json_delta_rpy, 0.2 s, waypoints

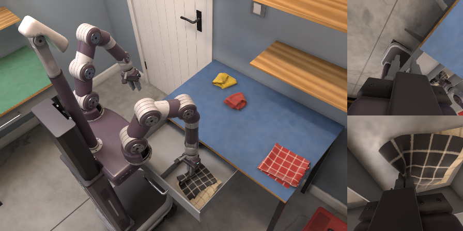R 260 -316 662, -21 -10 -97, 0 -99 11, 8. L 366 206 894, 8 -12 -99, 42 -90 14, 30. Base. Camera -265 -894 2066, 41 51 -76, 71 -70 -9

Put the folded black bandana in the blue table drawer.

{"right": {"position": {"x": -0.3, "y": -0.2, "z": -2.2}, "grip": 0.05}, "left": {"position": {"x": 0.0, "y": 0.1, "z": 0.0}}}
